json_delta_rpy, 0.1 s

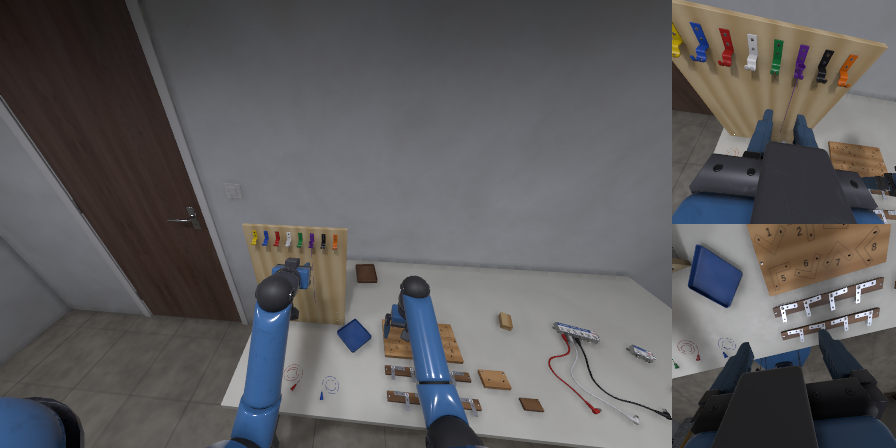R 590 -124 222, 0 0 -100, 0 -100 0, 94. L 609 214 454, 87 7 -49, 8 -100 -1, 32. Base. Camera 118 16 943, 83 15 -54, 18 -98 0

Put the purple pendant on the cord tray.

{"left": {"position": {"x": 4.8, "y": -3.7, "z": 15.2}, "rotation": {"roll": 0.1, "pitch": -3.4, "yaw": 0.2}}}
